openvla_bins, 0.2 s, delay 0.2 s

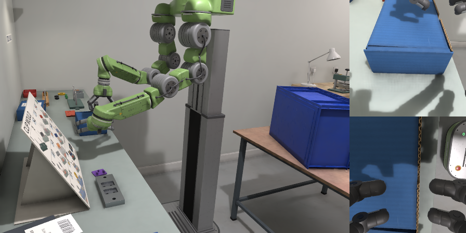R -383 -19 1434, -15 96 25, 89 3 45, 44, tips 18 -30 131, 18 30 130, -18 30 130, -18 -30 131. L -376 49 1299, -39 20 90, 91 -7 41, 126, tips 19 82 142, 18 -81 142, -18 -81 143, -18 81 143. Base. Camera 505, 5 -95 -29

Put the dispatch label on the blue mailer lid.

127 127 129 128 131 128 86 128 129 128 128 127 128 128 127 128 128 129 128 128 128 127 126 128 127 255 128 126 129 128 128 128 128 129 128 128 128 128 128 128 128
